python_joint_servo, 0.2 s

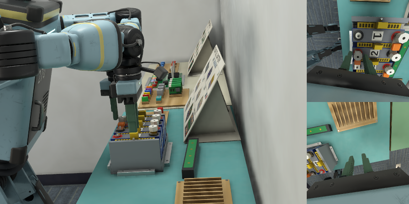R joints 124 70 -110 124 93 -85 -121, 376 -330 208, 0 -2 -100, -10 -99 2, 24. L joints 105 16 -102 118 -95 80 -5, 322 15 133, 0 0 -100, 95 -30 0, 33. Torso joints 484. Base. Camera 440 -1474 572, -1 97 -26, 100 -1 -9
right.servo_j([2.169, 1.217, -1.919, 2.172, 1.631, -1.489, -2.106])
right.gripper.move(0.024)
left.servo_j([1.838, 0.279, -1.776, 2.060, -1.665, 1.393, -0.086])
left.gripper.move(0.033)
torso.move(0.484)
base.move(0.000, 0.000, 0.000)

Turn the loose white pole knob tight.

right.servo_j([2.167, 1.216, -1.921, 2.170, 1.630, -1.488, -2.107])
left.servo_j([1.822, 0.282, -1.765, 2.058, -1.672, 1.404, 0.400])
